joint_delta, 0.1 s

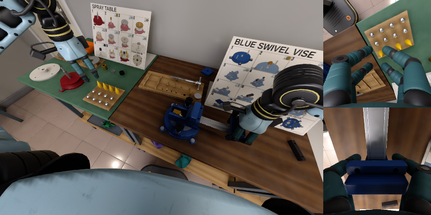R joints 104 72 -93 140 -80 94 -99, 319 -219 83, 0 -1 -100, 98 -22 0, 54, tips 18 -36 130, 19 34 130, -19 24 131, -19 -25 131. L joints 106 77 -81 111 -77 111 89, 400 349 181, 0 0 -100, 62 79 0, 16, tips 19 17 131, 19 -16 131, -19 -16 131, -19 16 131. Torso joints 618. Base. Camera 124 13 455, 55 11 -83, 19 -98 0

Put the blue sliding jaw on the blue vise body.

R502494507498509493505485t500525495i500462486m500460478r500540479 L500502500502500499500500t500499500i500500500m500500500r500500500 B500500500
